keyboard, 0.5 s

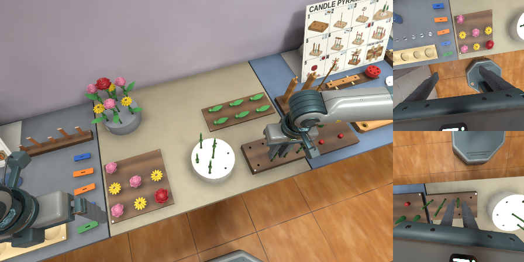R 242 702 299, 0 100 0, -100 0 -9, 22. L -294 548 61, 0 100 0, 96 0 29, 128. Base. Camera 793, -2 88 48, 100 2 0

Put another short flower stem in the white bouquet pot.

R> f3 w1 x17
